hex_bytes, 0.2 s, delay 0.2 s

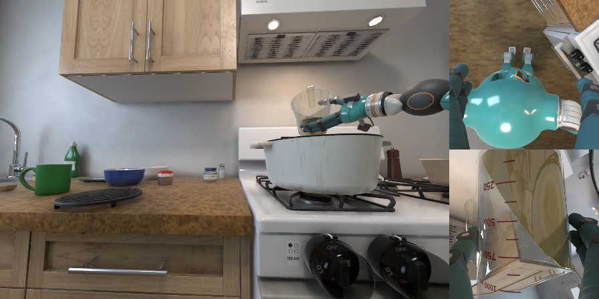R 315 -158 510, -43 -13 89, -60 78 -18, 107, tips 0 -62 149, 12 61 149, -12 63 148. L -99 -296 94, 0 100 0, 74 0 67, 126, tips 0 75 145, 12 -74 147, -12 -74 147. Camera 106, 0 -7 100, 100 0 0

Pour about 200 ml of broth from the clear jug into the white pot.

7F28067F482D7CC7924428008008008008008008008008007FF800800800800800000800800800800800800800800800
